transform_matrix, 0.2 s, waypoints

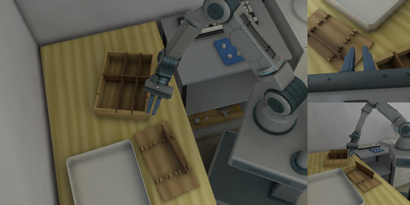R 521 124 118, 3 78 -62, 100 -5 0, 14. Camera 190 741 1451, 22 -43 -87, -92 -38 -5
matrix: 0.032 0.999 0.034 0.521 0.622 -0.047 0.782 0.124 0.782 -0.003 -0.623 0.118; gripper: 0.014

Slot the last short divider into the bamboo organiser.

matrix: -0.246 0.914 -0.323 0.451 0.573 0.406 0.712 0.174 0.782 -0.010 -0.623 0.117
